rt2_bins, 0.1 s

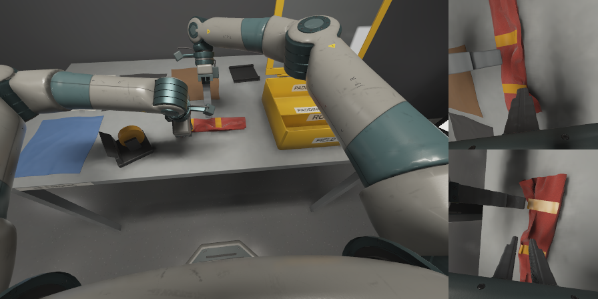R 623 3 927, -48 0 -88, 88 -1 -48, 22. L 585 80 903, 47 0 -88, -88 0 -47, 0. Base. Head -6 54. Camera 129 -6 1383, 58 -6 -82, -10 -100 0

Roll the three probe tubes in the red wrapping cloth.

0 128 122 129 128 126 128 210 128 128 128 128 128 128 255 128 128 128 128 128
